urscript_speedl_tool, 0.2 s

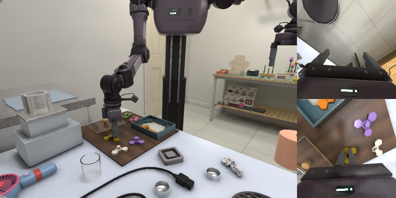R -140 339 625, 0 100 0, 30 0 -95, 12. L 579 65 717, 0 100 0, 100 0 -5, 110. Base. Camera 370, 0 29 96, 100 0 0

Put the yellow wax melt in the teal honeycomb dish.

speedl(in_tool([-0.001, 0.000, -0.006, 0.00, 0.00, 0.00]), a=5) # right
rq_move(254) # right
speedl(in_tool([0.000, 0.000, 0.000, 0.00, 0.00, 0.00]), a=5) # left
rq_move(0) # left
set_base([0.000, 0.000, 0.00])
